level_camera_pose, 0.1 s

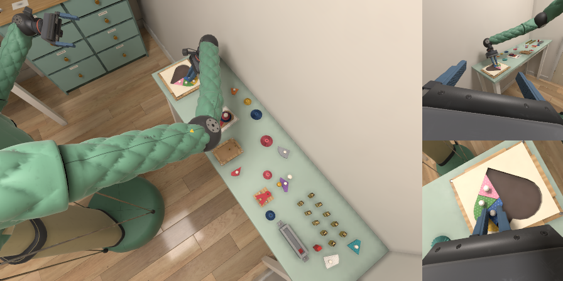R -119 904 734, -49 86 -16, -33 -1 94, 20. L -603 669 790, 99 7 -12, -14 37 -92, 110. Base. Camera 936, -1 92 38, 100 1 0
R470726433451586484467499594020 L349667447599507488486537408110 B500500500

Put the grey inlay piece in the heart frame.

R470726433451586484467499594027
